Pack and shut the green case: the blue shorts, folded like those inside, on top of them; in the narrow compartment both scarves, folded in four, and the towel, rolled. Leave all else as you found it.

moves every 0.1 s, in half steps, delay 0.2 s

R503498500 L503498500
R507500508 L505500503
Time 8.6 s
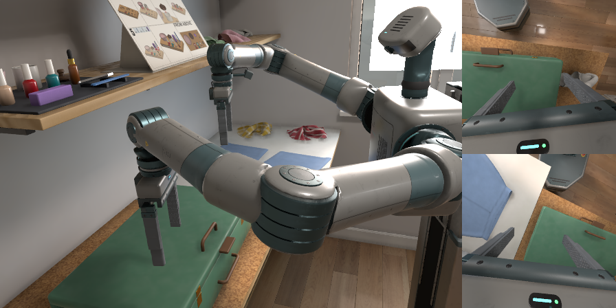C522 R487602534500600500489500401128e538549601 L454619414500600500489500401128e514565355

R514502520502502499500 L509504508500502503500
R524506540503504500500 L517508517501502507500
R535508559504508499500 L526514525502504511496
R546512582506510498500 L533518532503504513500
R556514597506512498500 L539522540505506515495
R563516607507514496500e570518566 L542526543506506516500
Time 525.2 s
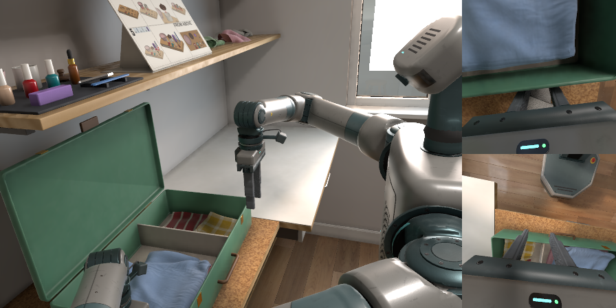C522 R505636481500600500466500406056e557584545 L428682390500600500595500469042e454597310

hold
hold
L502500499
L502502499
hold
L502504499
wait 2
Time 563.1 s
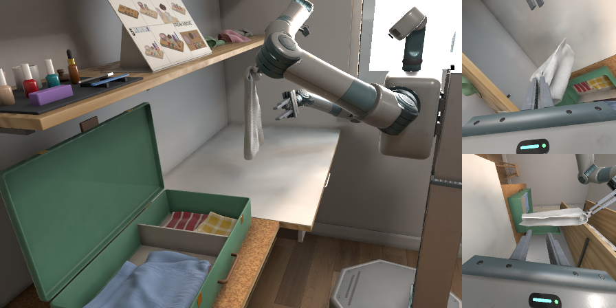C522 R543617644443506418483401504039e660641712 L521559599447579530541556428006e529533503

R503522516524492534500 L512498529
R500520516523494533500 L512498529
R502520514523494533497 L511498528
R502520514521494534500 L511498528
R502520514523494536500 L511500528
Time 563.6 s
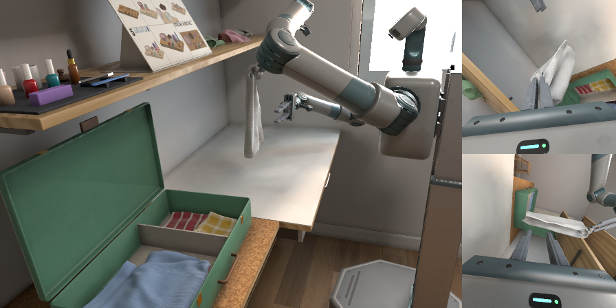C522 R543621648446506416507401488039e660645710 L523559605447579530541556428006e529531509

R502520511521494534500e485534470 L512500526
R501516510521494534500e465568435 L512500526
R501514507518494530500e446590404 L511498522
R500510506514496522500e436592392 L509498516
R500510506510498515500e436578394 L506498510
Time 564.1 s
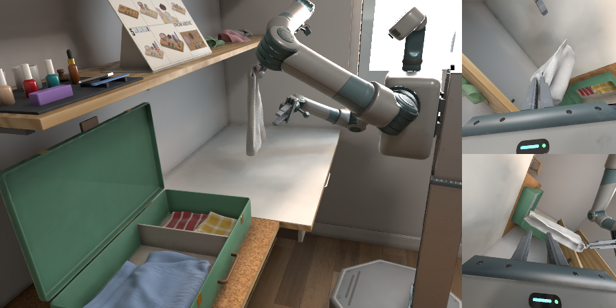C522 R543625650448506415531408474036e658651705 L525559611447579530541556428006e530530515

R500502506510498515500e420566385 L504498507
R500494506510498515500e389558358 L505498506
R500498506509500513500e361548329 L505498506
R503512500504500505500e364532329 L505500509
R503516497e405514376 L506500513
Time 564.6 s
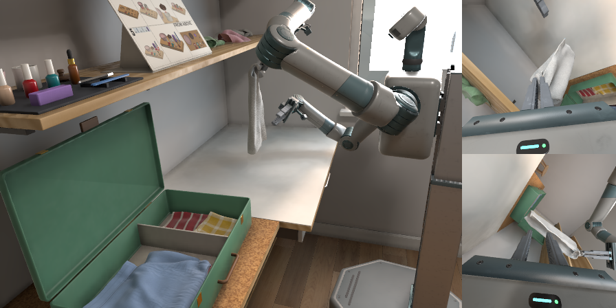C522 R543626652449506414543416468036e644667682 L526559613447579530541556428006e530529518

R505512496e447502432 L509498516
hold
hold
hold
hold
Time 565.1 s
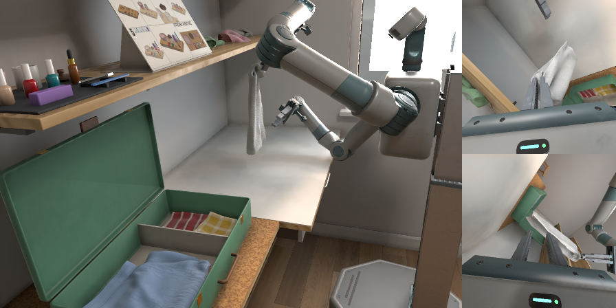C522 R543628652449506415544416468036e627671660 L527559616447579530541556428006e530529520

L502498499
hold
hold
R502498499
hold
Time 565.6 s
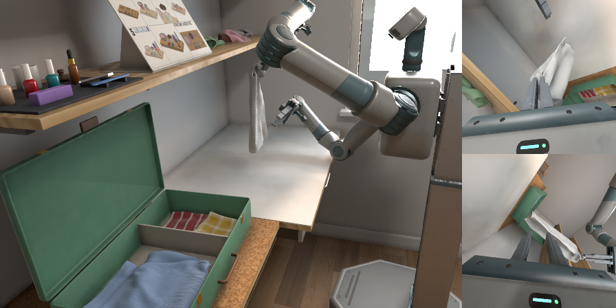C522 R543628652449506414544416467036e627671659 L527559616447579530541556428006e530529521

hold
hold
hold
hold
hold
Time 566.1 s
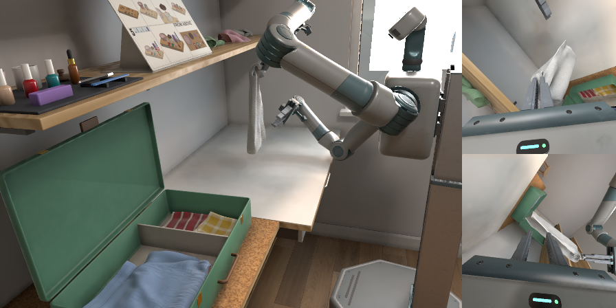C522 R543628652449506414544416467036e627671660 L527559616447579530541556428006e530529521

hold
hold
hold
hold
hold
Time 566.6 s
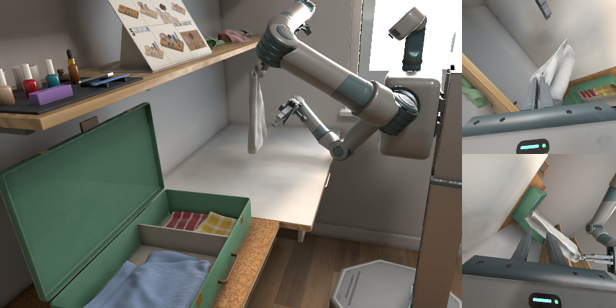C522 R543628652449506414544416468036e627671660 L527559616447579530541556428006e530529521

hold
hold
hold
hold
hold
